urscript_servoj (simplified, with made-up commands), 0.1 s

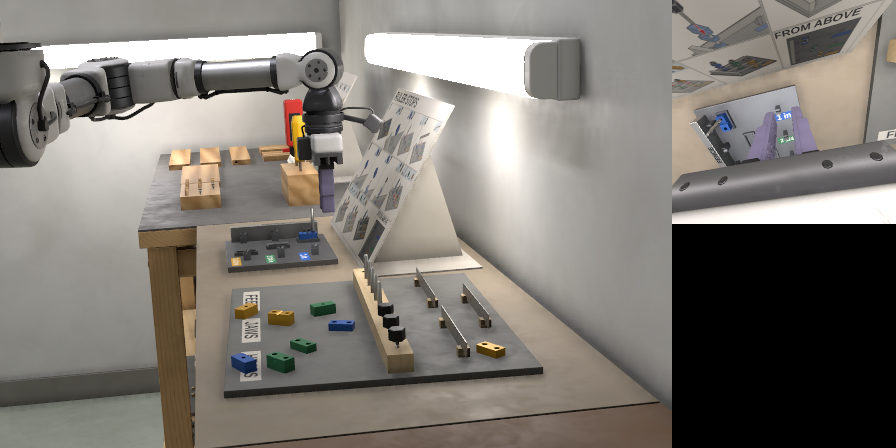R joints -78 94 88 97 86 92 -18, 700 260 103, 0 0 -100, -2 -100 0, 20. Torso joints 626. Base. Camera 511 -1314 404, 12 97 -21, 99 -14 -5
servoj([-1.3593, 1.6413, 1.5339, 1.6895, 1.4981, 1.6041, -0.3130])
rq_move(208)
set_torso([0.626])
set_base([0.000, 0.000, 0.0000])

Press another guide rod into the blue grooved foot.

servoj([-1.2963, 1.6314, 1.5179, 1.7635, 1.4972, 1.6092, -0.4421])
set_base([0.000, 0.000, 0.0001])
